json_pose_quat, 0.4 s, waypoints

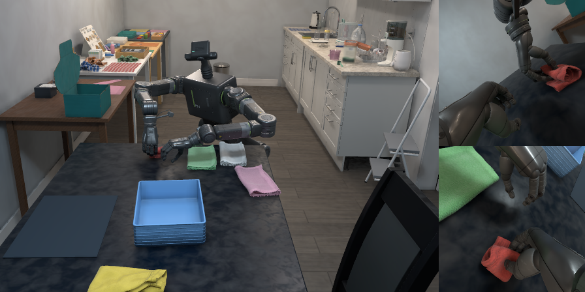R 572 90 791, -29 -32 -90, 60 68 -43, 13, tips 15 34 124, 21 62 125, 4 61 125, -13 61 122, -28 63 109. L 613 238 807, 34 -30 -89, -66 60 -45, 30, tips 15 -24 124, 21 -69 125, 4 -69 125, -12 -69 122, -28 -71 109. Base. Camera 1905 1646 1632, -71 -60 -37, -65 76 2
{"right": {"position": [0.572, 0.090, 0.791], "rotation": [0.081, -0.345, -0.912, 0.206], "gripper": 0.013, "thumb": [0.015, 0.034, 0.124], "index": [0.021, 0.062, 0.125], "middle": [0.004, 0.061, 0.125], "ring": [-0.013, 0.061, 0.122], "little": [-0.028, 0.063, 0.109]}, "left": {"position": [0.613, 0.238, 0.807], "rotation": [0.095, -0.395, 0.889, -0.214], "gripper": 0.030, "thumb": [0.015, -0.024, 0.124], "index": [0.021, -0.069, 0.125], "middle": [0.004, -0.069, 0.125], "ring": [-0.012, -0.069, 0.122], "little": [-0.028, -0.071, 0.109]}, "base": [0.000, 0.000, 0.000]}

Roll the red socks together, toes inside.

{"right": {"position": [0.573, 0.091, 0.789], "rotation": [0.036, -0.354, -0.930, 0.090], "gripper": 0.026, "thumb": [0.015, 0.024, 0.124], "index": [0.021, 0.065, 0.125], "middle": [0.004, 0.066, 0.126], "ring": [-0.013, 0.066, 0.122], "little": [-0.027, 0.068, 0.109]}, "left": {"thumb": [0.015, -0.023, 0.125]}}
